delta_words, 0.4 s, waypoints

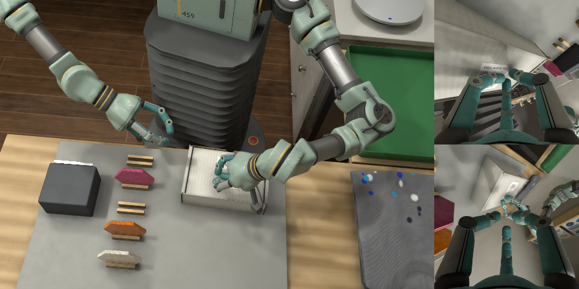R -80 884 556, 82 50 -29, 53 -85 1, 24, tips 0 -20 147, 17 10 147, -17 10 146. L 64 964 489, -50 83 25, -59 -12 -80, 8, tips 0 13 146, 3 -10 144, -11 -7 147. Camera 1854, 5 85 52, 100 -6 0

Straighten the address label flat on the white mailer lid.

R left 2 down 1 near 1 tipaway 0 close 1t500500499i500500500m500500501 L left 5 up 17 near 2 tipaway 0 open 17t500500501i534511508m500500500
